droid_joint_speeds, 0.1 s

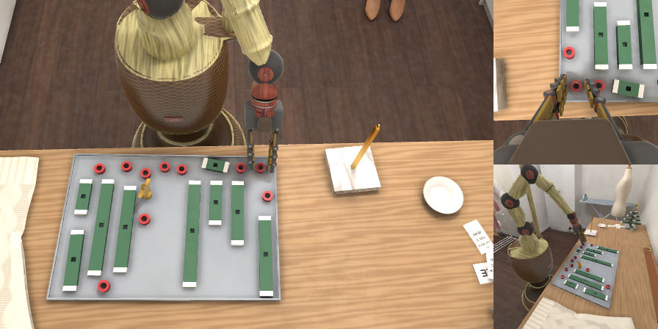R joints -41 -11 47 108 -49 23 84, 459 270 48, 45 0 -89, 1 -100 0, 38. Torso joints 147. Base. Camera 955 174 1080, -43 5 -90, 3 100 4

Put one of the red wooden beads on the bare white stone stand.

[0.01, 0.01, 0.14, -0.08, -0.13, -0.05, 0.13, 0.71, 0.000, 0.000, 0.000, 0.00]
